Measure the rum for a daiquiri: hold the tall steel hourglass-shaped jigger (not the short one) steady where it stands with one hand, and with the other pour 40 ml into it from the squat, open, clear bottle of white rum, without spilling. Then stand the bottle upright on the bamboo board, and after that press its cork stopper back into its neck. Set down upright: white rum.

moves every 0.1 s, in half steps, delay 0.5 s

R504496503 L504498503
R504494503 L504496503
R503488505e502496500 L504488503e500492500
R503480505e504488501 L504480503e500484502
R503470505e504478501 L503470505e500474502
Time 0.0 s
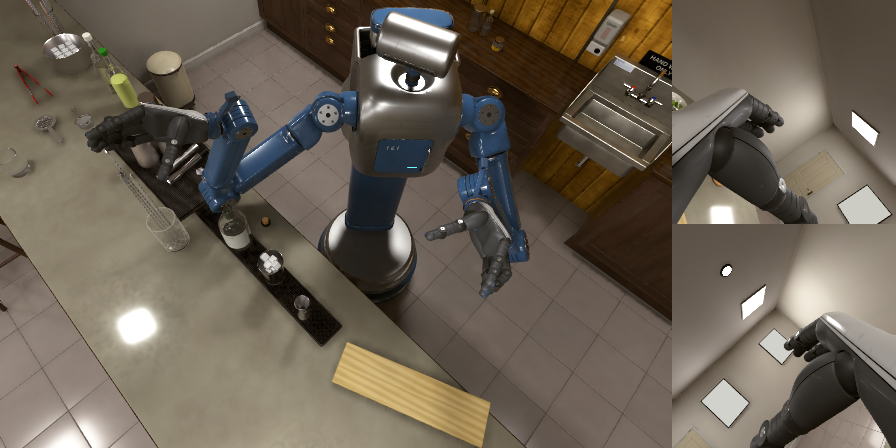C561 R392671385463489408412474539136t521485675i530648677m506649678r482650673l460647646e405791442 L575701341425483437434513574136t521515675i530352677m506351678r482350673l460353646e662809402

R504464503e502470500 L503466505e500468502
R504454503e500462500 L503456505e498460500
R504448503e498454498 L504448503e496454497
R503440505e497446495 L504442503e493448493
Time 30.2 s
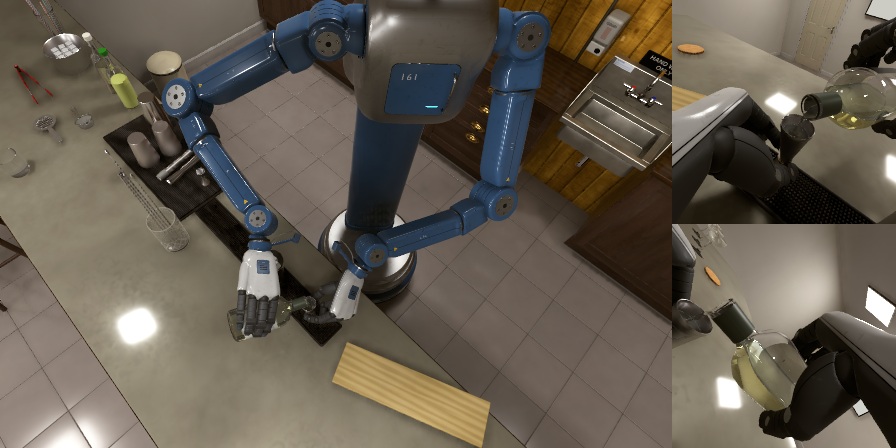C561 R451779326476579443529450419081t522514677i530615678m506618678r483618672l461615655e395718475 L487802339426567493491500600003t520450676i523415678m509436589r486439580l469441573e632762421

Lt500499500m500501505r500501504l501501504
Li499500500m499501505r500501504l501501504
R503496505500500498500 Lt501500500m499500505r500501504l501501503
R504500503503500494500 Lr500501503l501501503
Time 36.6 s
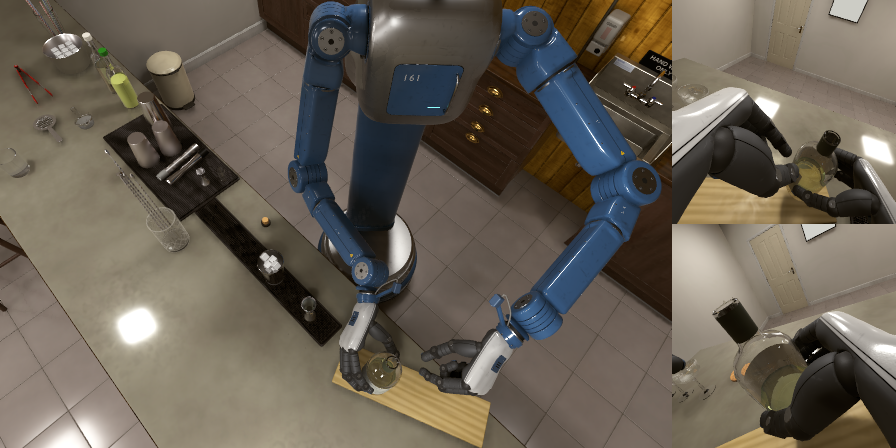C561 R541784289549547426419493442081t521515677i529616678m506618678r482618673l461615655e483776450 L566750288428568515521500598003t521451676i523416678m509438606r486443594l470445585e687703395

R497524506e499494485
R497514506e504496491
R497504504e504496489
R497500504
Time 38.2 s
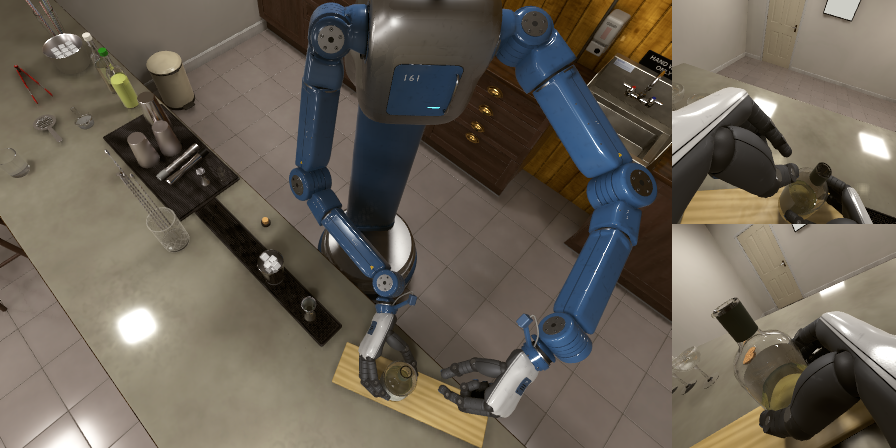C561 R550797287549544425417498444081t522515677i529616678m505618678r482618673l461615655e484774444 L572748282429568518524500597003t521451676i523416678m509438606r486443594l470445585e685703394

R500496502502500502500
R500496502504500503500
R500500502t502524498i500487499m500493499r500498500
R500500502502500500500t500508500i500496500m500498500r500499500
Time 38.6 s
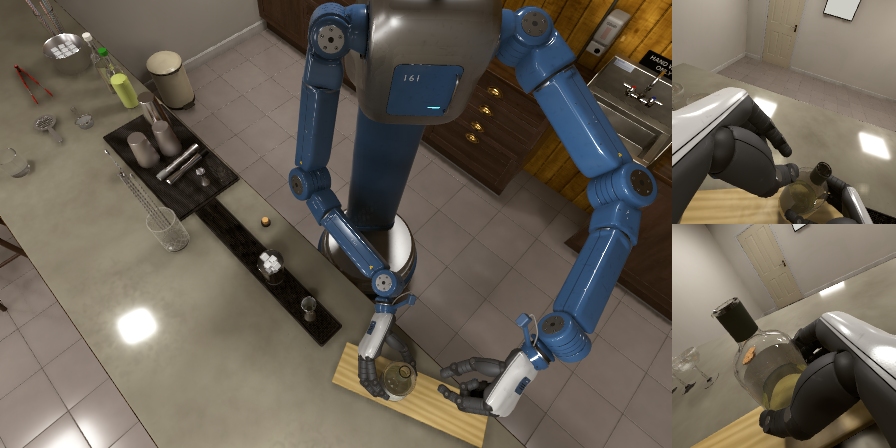C561 R549797287549544425417498444081t522515677i529616678m505618678r482618673l461615655e484774444 L572748282429568518524500597003t521451676i523416678m509438606r486443594l470445585e685703394

Rt499500500i500499500m500501500r500501500
Rt499499500i500501500l500501500
Rm500501500r500501500l500502500
Rt500499500i500501500r500501500
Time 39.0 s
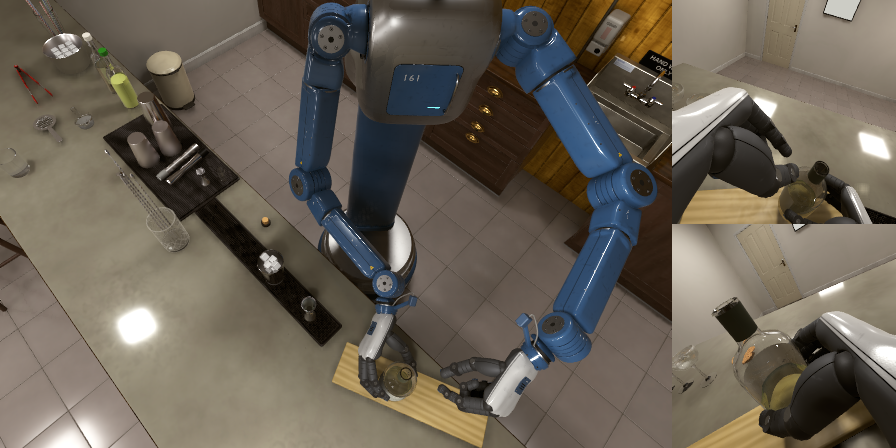C561 R550798287549546426417498444081t523515677i529616678m505618678r482618672l461615655e484773443 L572748282429568518524500597003t521451676i523416678m509438606r486443594l470445585e685703394

Rt500497500i500502500m500503500r500504500l500504500
Rt499493500i500507500m500507500r500507500l500508500
Rt499491500i500510500m500510500r500509500l500513499
Rt499491500i501510500m500510500r500510500l500513498
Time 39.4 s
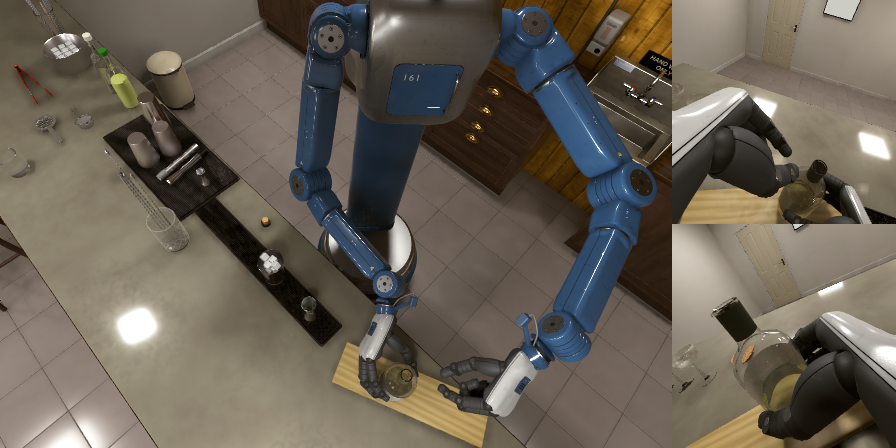C561 R550798287549546426417498444085t523513677i529618678m505620678r482619672l461615655e484773443 L572748282429568518524500597003t521451676i523416678m509438606r486443594l470445585e685703394

Rt500491500i501510500m500510500r500510500l500511497
Rt500490500i500510500m500510500r500511500l500509496
Rt500491500i500510500m500509500r500510500l499509496
Ri500506500r500506500
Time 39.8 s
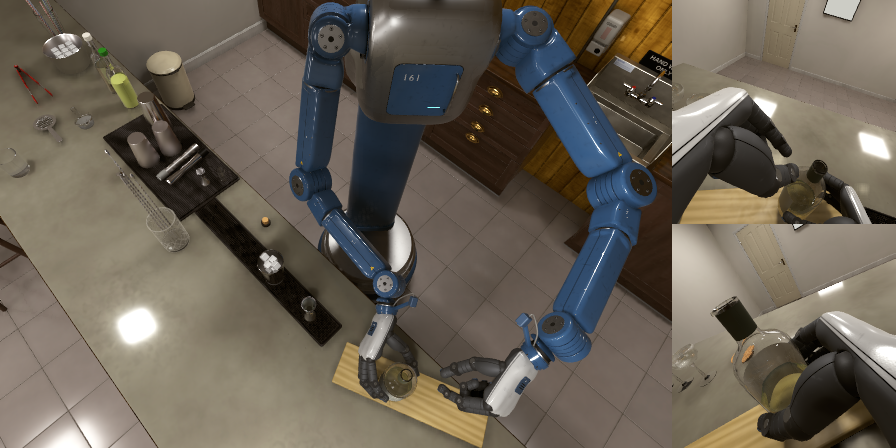C561 R550798287549546426417498444098t522507677i529625678m505627678r482626673l461626655e484773443 L572748282429568518524500597003t521451676i523416678m509438606r486443594l470445585e685703394

Rm500502500
hold
hold
hold
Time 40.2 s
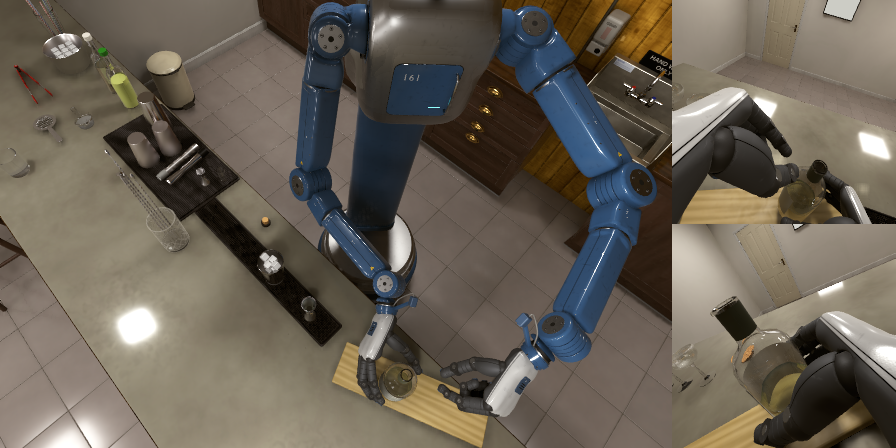C561 R550798287549546426417498444121t522496677i530637678m505638678r482638673l461637651e484773443 L572748282429568518524500597003t521451676i523416678m509438606r486443594l470445585e685703394

hold
hold
hold
hold
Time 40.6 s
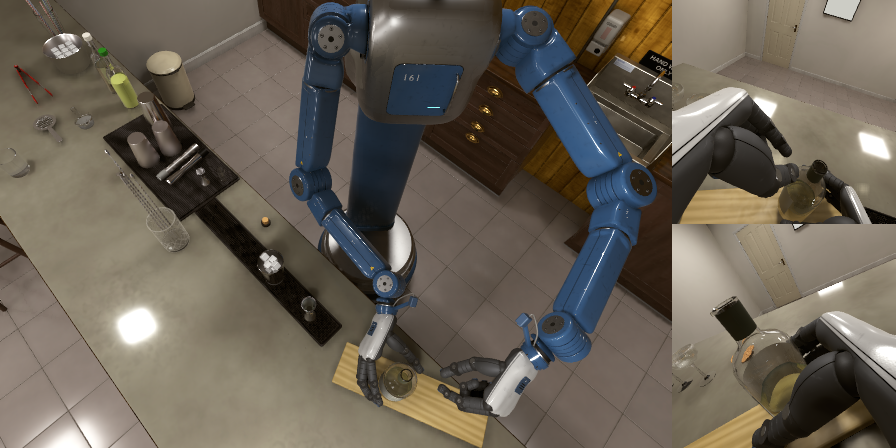C561 R550798287549546426417498444128t521492677i530641678m505642678r482642673l460642649e484773443 L572748282429568518524500597003t521451676i523416678m509438606r486443594l470445585e685703394

R497496506
R491490515
R483482527
R471472543e463502521
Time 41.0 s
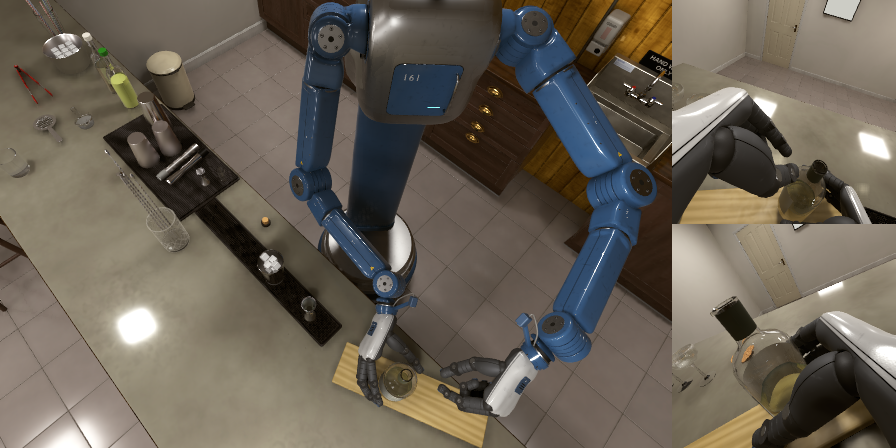C561 R550798287549546426417498444128t521492677i530641678m505642678r482642673l460642649e484773443 L572748282429568518524500597003t521451676i523416678m509438606r486443594l470445585e685703394

R463464556e452502529
R458460559
R463462556
R474472542
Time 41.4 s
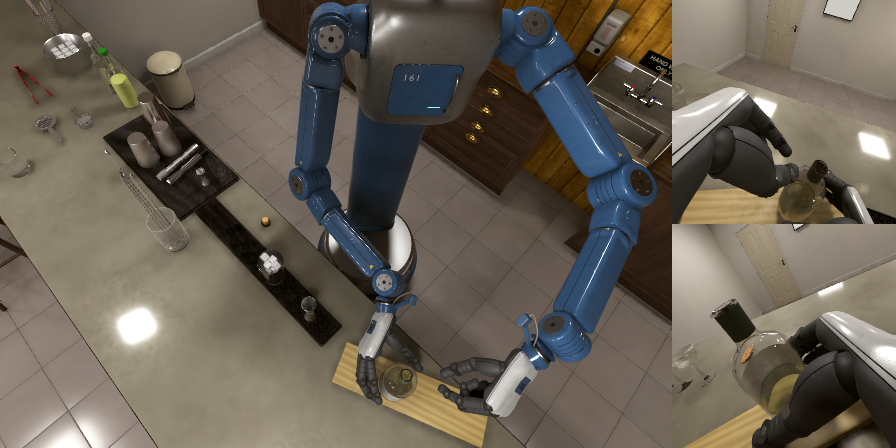C561 R549797288549546426417498444128t521492677i530641678m505642678r482642673l460642649e484774444 L572748282429568518524500597003t521451676i523416678m509438606r486443594l470445585e685703394

R483484527
R494490511
hold
R500498502
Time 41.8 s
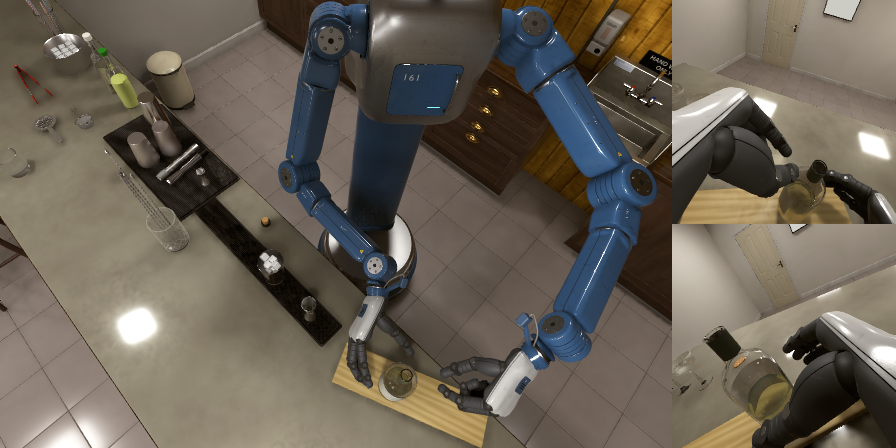C561 R542790299548546426417498445128t521492677i530641678m505642678r482642673l460642649e474775451 L572748282429568518524500597003t521451676i523416678m509438606r486443594l470445585e685703394

hold
hold
Rt500499500i499501500m500491499r500498500
Rt500497499i496503499m500459489r500474498l501489505
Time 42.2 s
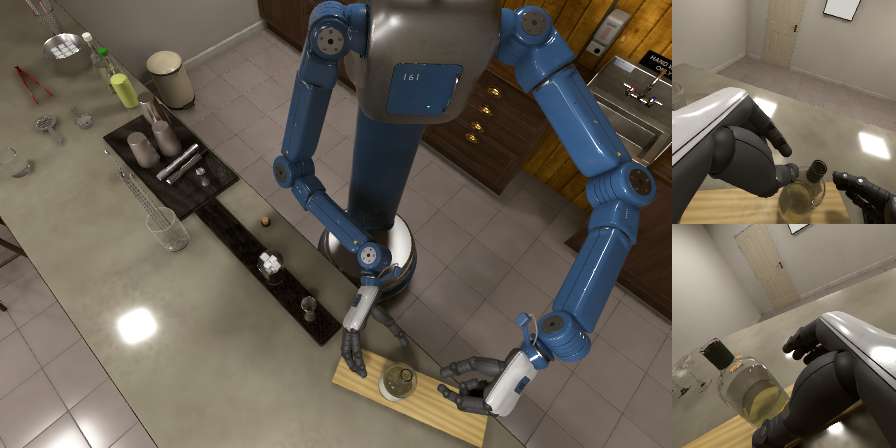C561 R539787304549546426417498444128t521492677i530641678m505642678r482642673l460642649e470775456 L571748282429568518524500597003t521451676i523416678m509438606r486443594l470445585e684703394

Rt500494499i493505499m502430460r502432476l505450504
Rt500494498i493506498m503436439r503422441l510418476
Rt500495499m504465444r503450431l509430439
Rm502490473r502483454l503468435
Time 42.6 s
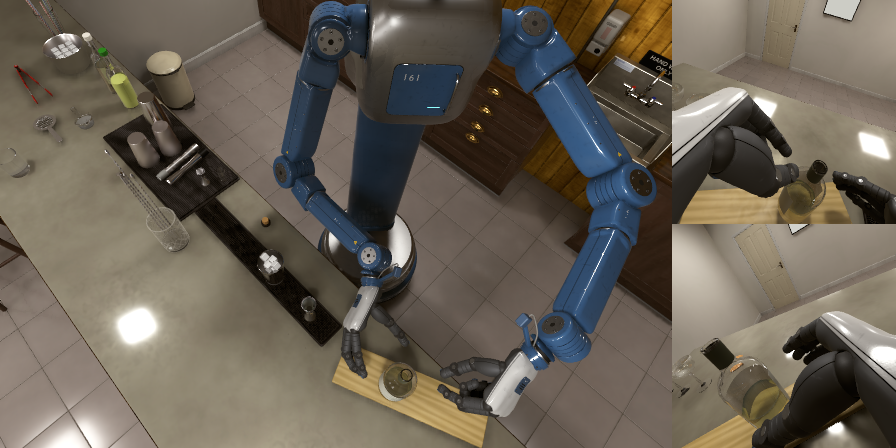C561 R539787304549546426417498444128t521492677i530642678m505640678r482642673l460642649e470775456 L572748282429568518524500597003t521451676i523416678m509438606r486443594l470445585e684703394

Rt500499500m500497490l501496465
Rm500500494r500499496
Rr500500497l501500497
Rr500500497
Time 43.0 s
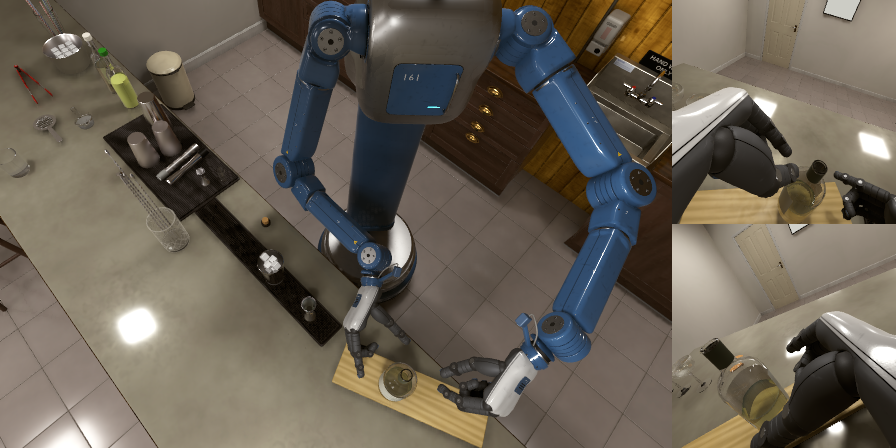C561 R539787303549546426417498444099t521485675i522648676m508564618r485559617l469558625e470775456 L572748282429568518524500597003t521451676i523416678m509438606r486443594l470445585e684703394

R497498506t500503501i500491502r500500495l500501496
R494496511t500505501i500489502
R489490524500502500500t500507501i500488501e489498504
R482484541502504500500t500508501i500491500e482500517
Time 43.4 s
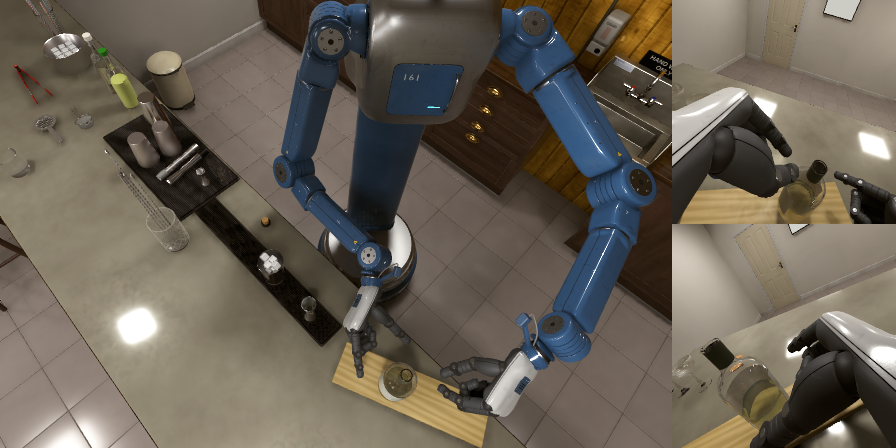C561 R539787304549546426417498444100t521484675i522648676m509562607r486557600l470554589e470775456 L572748282429568518524500597003t521451676i523416678m509438606r486443594l470445585e684703394

R472478560502506500500t500509500i500491500e481502533
R462474578504510501500t500510500i500490500e476504548
R456470593504510501500t500510500i500489500e472504560
R454468599504512501500t500510500i500489500e473502566
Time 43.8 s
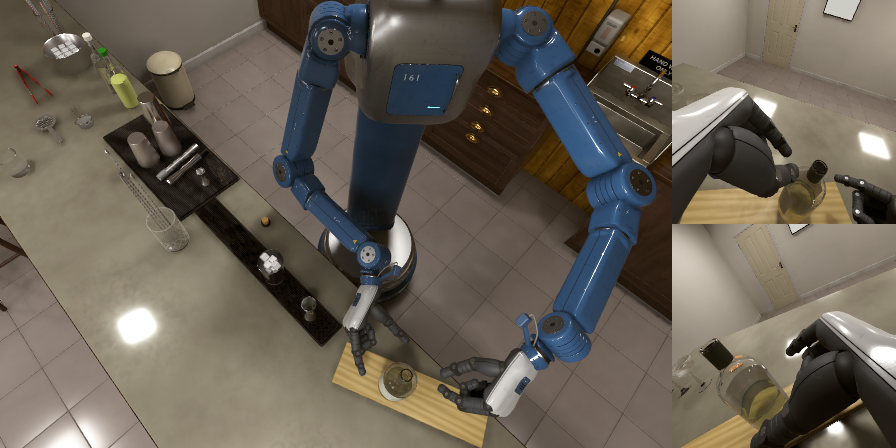C561 R538786305549546426417498444091t521488676i522638678m509562605r486557595l470555585e469775457 L572748282429568518524500597003t521451676i523416678m509438606r486443594l470445585e684703394

R452468601504512501500t500511500i500490500e473500568
R454468601502512500500t500511500i500490500e473496568
R454468601504512501500t500511500i500489500e475496568
R452466599504512501500t500510500i500490500e477492567
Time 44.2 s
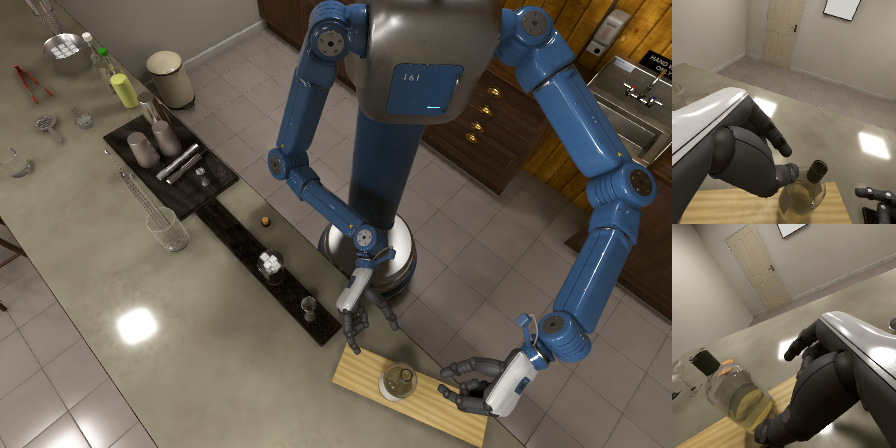C561 R530781320544549424414499450070t521502677i522624678m509562605r486557595l470555585e463776469 L572748282429568518524500597003t521451676i523416678m509438606r486443594l470445585e684703394

R452466599504512501500t500510500i500495500e477490569
R452468601504512501500t500510500i500497500e477486569
R454472599504512501500t500503499i500494499r500500499l500500499e478486569
R456482591504512501500t500499500i500499500l501500500e482484564
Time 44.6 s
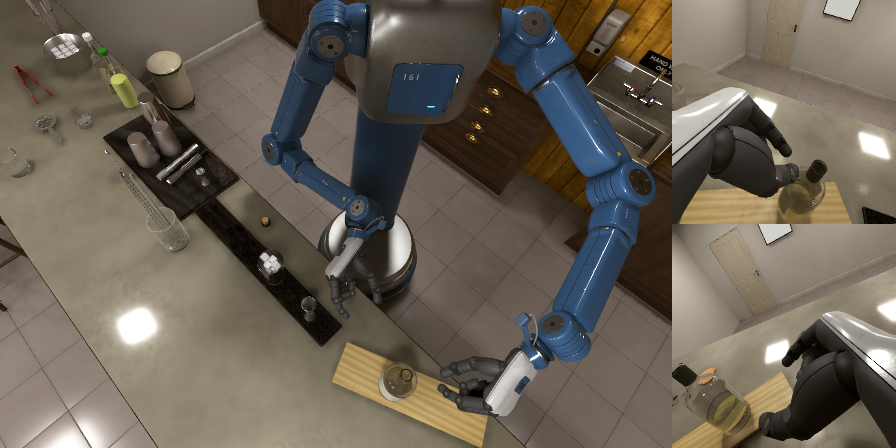C561 R520775341537551422410499457050t521515677i522611678m509562605r486557595l470555585e456775484 L571748282429568518524500597003t521451676i523416678m509438606r486443594l470445585e684703394

R461498578504514501500t500501500e488486561
R463518564504514503500t500504500i500498500e493486556
R465534556504514503500t501515498i501487498m500500497r500501497l500501497e496484554
R464542560504514501500t500502500i499501500m500500501r500501500l500501500e493482560
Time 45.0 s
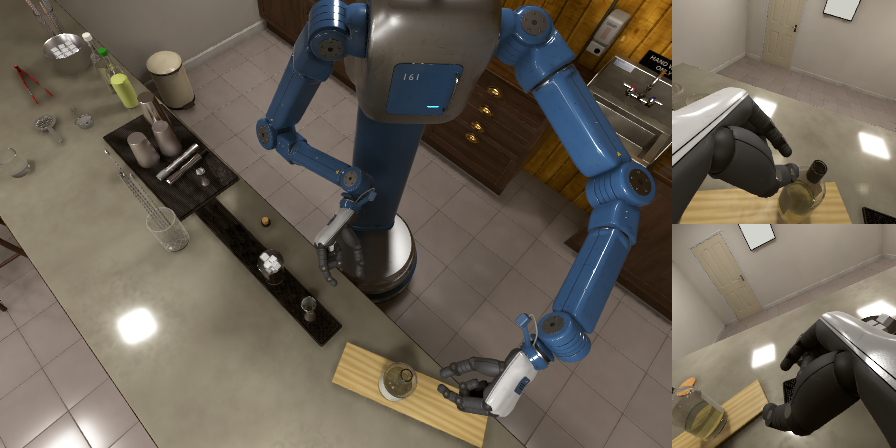C561 R511769358531553421407500463036t521526677i522605678m509562605r486557595l470555585e452773496 L571748282429568518524500597003t521451676i523416678m509438606r486443594l470445585e684703393

R458544567504514501500m500500501l500500501e487474565
R448546578504514501500e482466572
R437546586506516503500e475456577
R427546592506518503500e473448578
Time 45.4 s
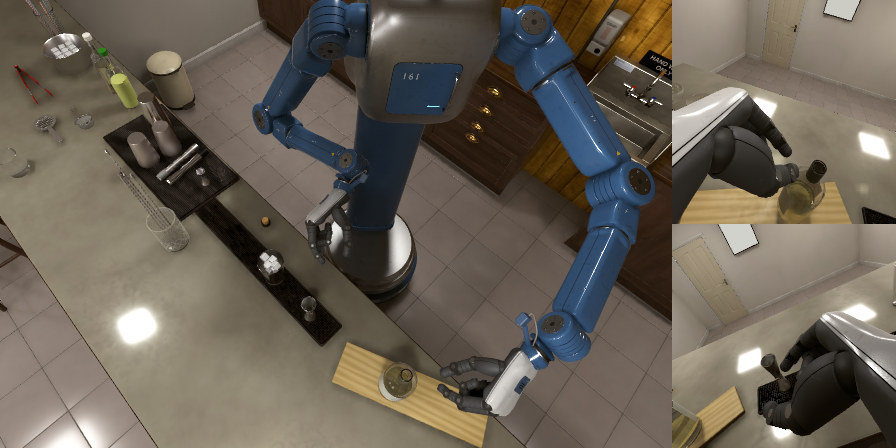C561 R501771375523556420404500473029t522530676i522599678m509562604r486557593l470555584e447768514 L571748282429568518524500597003t521451676i523416678m509438606r486443594l470445585e684703393

R421544593506518503500e471440574
R419540592507518503500e470436572
R419534592508520502500e473436564
R419528590507520503500e478436561
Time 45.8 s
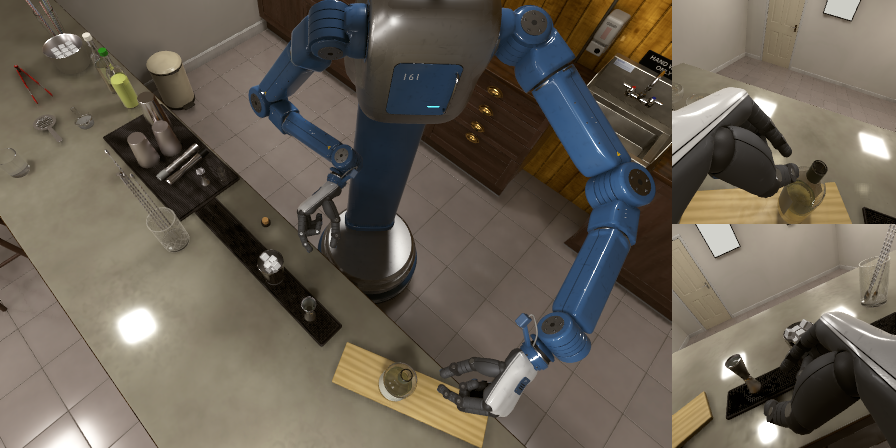C561 R490781390515558420402500482033t521529676i521604678m509562605r486557594l470556585e442760530 L571748282429568518524500597003t521451676i523416678m509438606r486443594l470445585e684703393

R420522588507520503500e481438555
R422516587507520503500e484438550
R426512586506520503500e489440547
R433510581506520503500e494446542
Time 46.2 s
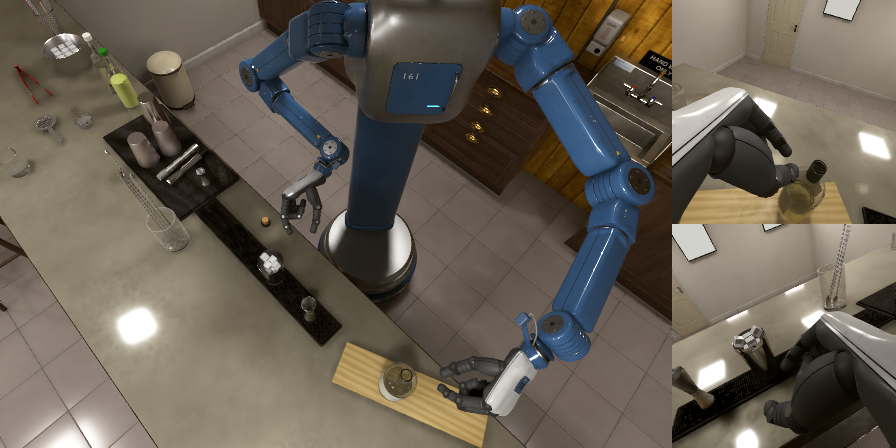C561 R475789406506561421400499492033t521529676i521604678m509562605r486557594l470556585e436748543 L571748282429568518524500597003t521451676i523416678m509438606r486443594l470445585e684703393

R441508572506518503500e499456535
R456504559506516503500e503470527
R471510545506512503500e509488516
R483530527504508503500e515510507
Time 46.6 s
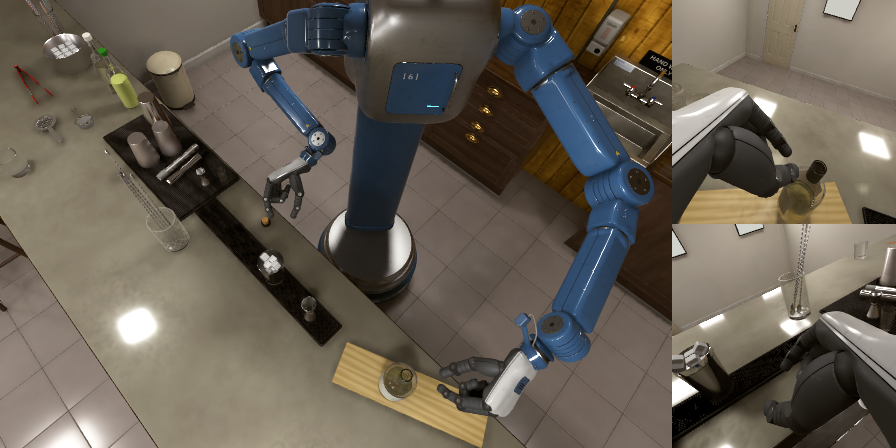C561 R458793424496565424400498504033t521529676i521604678m509562605r486557594l470556585e429732555 L571748282429568518524500597003t521451676i523416678m509438606r486443594l470445585e684703393

R489544514502506502500e517524497
R497540506e514526492
R502524502
hold
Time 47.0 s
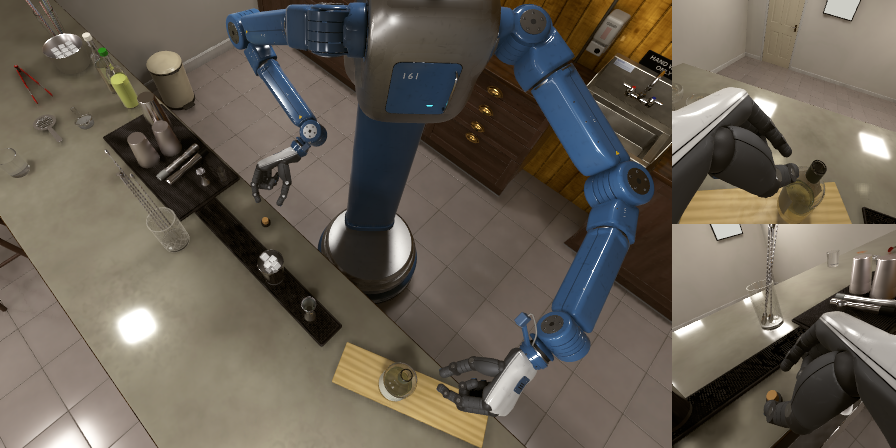C561 R446796438487568428401497515033t521529676i521604678m509562605r486557594l470556585e427719564 L571748282429568518524500597003t521451676i523416678m509438606r486443594l470445585e684704393

R501502504
hold
hold
hold
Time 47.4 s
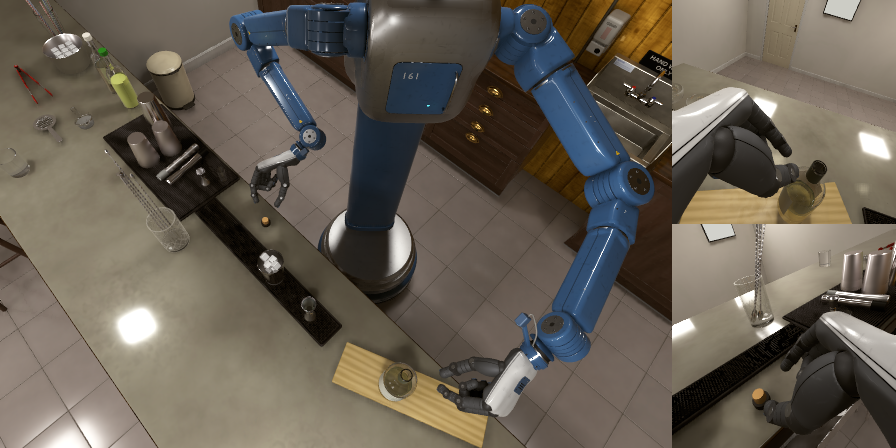C561 R444803440484568428402496517033t521529676i521604678m509562605r486557594l470556585e430722564 L571748282429568518524500597003t521451676i523416678m509438606r486443594l470445585e684703393

hold
R504498501
R504498499
hold
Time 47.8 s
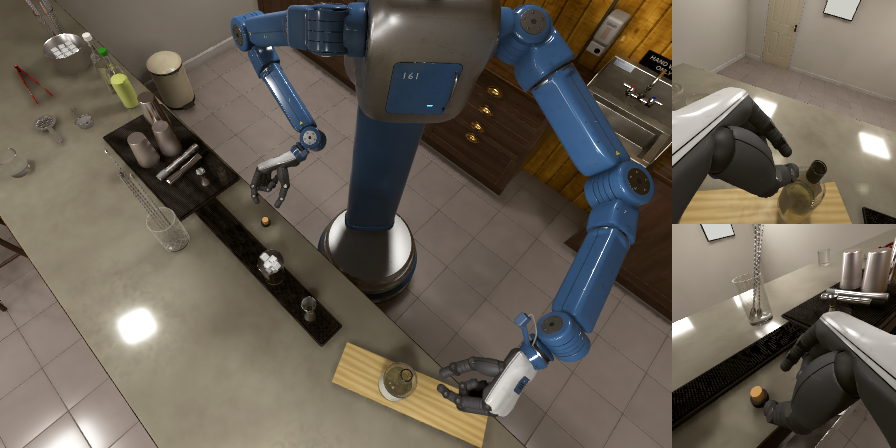C561 R444804440484568428402496518033t521529676i521604678m509562605r486557594l470556585e430723564 L571748282429568518524500597003t521451676i523416678m509438606r486443594l470445585e684703393

R502498502
hold
hold
R501502496
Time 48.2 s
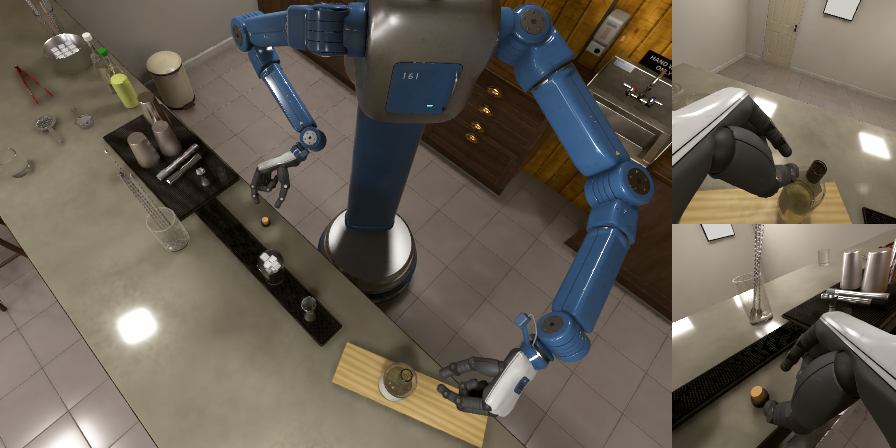C561 R445804440484568429402496518033t521529676i521604678m509562605r486557594l470556585e430723564 L571748282429568518524500597003t521451676i523416678m509438606r486443594l470445585e684703393

R498508487
R497518475
R497528465e502542470
R496534458e503546464
